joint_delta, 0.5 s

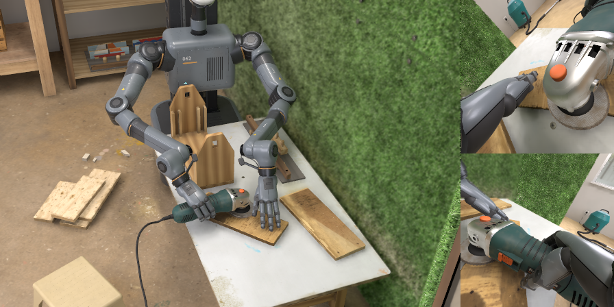R joints 57 44 -57 74 70 -40 26, 744 -122 354, 2 32 -95, 95 29 12, 38, tips 24 12 126, 26 73 125, 6 60 124, -14 57 119. L joints 62 26 -56 61 46 -64 39, 738 86 318, -13 1 -99, -98 12 13, 28, tips 58 -103 74, 33 -143 96, 6 -153 101, -22 -145 97. Torso joints 89. Base. Camera 2218 -427 1711, -78 20 -59, 24 97 1

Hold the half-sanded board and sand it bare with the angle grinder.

R509492501474509496487485t503524498i499481496m500490495r500497499 L513478497449542479469485t500499500i500500500m500525520r500500500 B500500500
